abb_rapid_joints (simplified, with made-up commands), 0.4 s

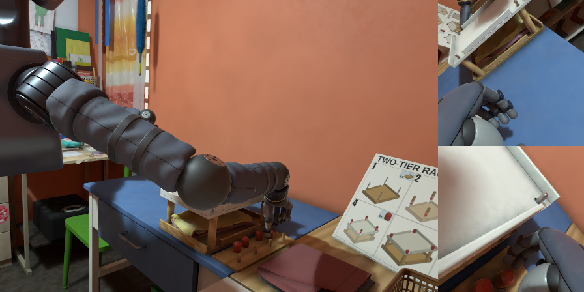R joints 47 58 -55 79 78 -46 -13, 604 -381 32, 0 0 -100, 91 41 0, 34, tips 15 22 124, 24 71 125, 6 71 125, -10 40 66, -22 39 60. L joints 71 42 -78 82 107 -65 -58, 555 144 97, 0 0 -100, -1 100 0, 36, tips 15 -22 124, 21 -72 125, 4 -72 125, -12 -73 122, -27 -74 109. Torso joints 675. Base. Camera -139 -875 432, 70 69 -18, 71 -70 7
T_ROB_R: MoveAbsJ [46.5,58.3,-54.9,78.6,77.7,-46.0,-13.4], v10, fine, tool0;
T_ROB_R: g_MoveTo 34.4;
T_ROB_R: Set_thumb [14.8,21.8,124.1];
T_ROB_R: Set_index [23.6,71.0,124.9];
T_ROB_R: Set_middle [6.3,71.5,125.0];
T_ROB_R: Set_ring [-10.0,40.5,65.7];
T_ROB_R: Set_little [-21.7,38.8,59.9];
T_ROB_L: MoveAbsJ [70.7,41.6,-77.9,81.9,106.8,-64.6,-58.2], v10, fine, tool0;
T_ROB_L: g_MoveTo 35.5;
T_ROB_L: Set_thumb [15.0,-21.7,124.2];
T_ROB_L: Set_index [20.7,-72.4,125.4];
T_ROB_L: Set_middle [4.1,-72.1,125.3];
T_ROB_L: Set_ring [-12.4,-72.6,121.6];
T_ROB_L: Set_little [-27.4,-74.5,108.8];
Set_torso [674.8];
Set_base [0.0,0.0,0.0];

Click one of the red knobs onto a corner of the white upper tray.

T_ROB_R: MoveAbsJ [46.4,58.1,-54.9,78.3,77.6,-45.8,-13.5], v10, fine, tool0;
T_ROB_R: g_MoveTo 27.6;
T_ROB_R: Set_thumb [14.8,26.8,124.2];
T_ROB_R: Set_index [23.6,67.0,124.9];
T_ROB_R: Set_middle [6.3,67.5,125.0];
T_ROB_R: Set_ring [-10.1,40.5,65.7];
T_ROB_R: Set_little [-21.5,38.8,60.0];
T_ROB_L: g_MoveTo 35.3;
T_ROB_L: Set_thumb [15.3,-21.9,124.2];
T_ROB_L: Set_index [20.7,-72.0,125.4];
T_ROB_L: Set_middle [4.2,-71.5,125.2];
T_ROB_L: Set_little [-27.3,-73.8,108.8];
Set_base [0.3,0.0,0.0];
